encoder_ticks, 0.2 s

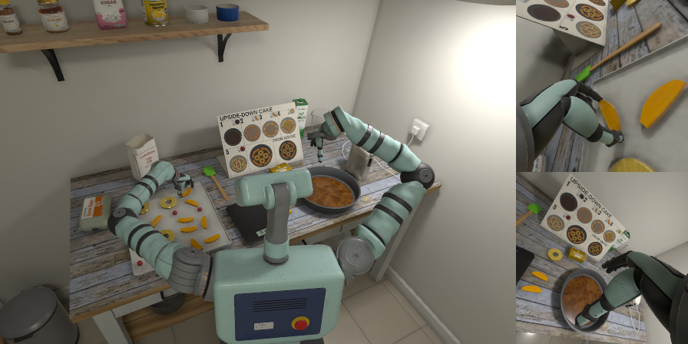R joints 138 81 -76 108 -118 114 -159, 470 -198 342, 0 0 -100, 100 0 0, 81, tips 13 -10 103, 18 89 104, 3 90 105. L joints 76 70 -58 76 116 -63 -3, 650 308 17, 0 0 -100, -78 62 0, 41, tips 13 -3 104, 13 -76 105, 5 -37 62. Torso joints 162. Base. Camera -408 120 964, 78 -10 -62, -10 -99 4
3621,2968,1182,3275,706,3344,238,81,13,-10,103,18,89,104,3,90,105,2910,2844,1389,2917,3368,1335,2017,41,13,-3,104,13,-76,105,5,-37,62,162,0,0,2048

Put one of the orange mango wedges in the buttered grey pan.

3621,2968,1181,3275,706,3344,238,81,13,-10,103,18,89,104,3,90,105,2910,2844,1389,2917,3368,1334,2017,25,13,-11,105,13,-68,106,5,-37,59,162,0,0,2048
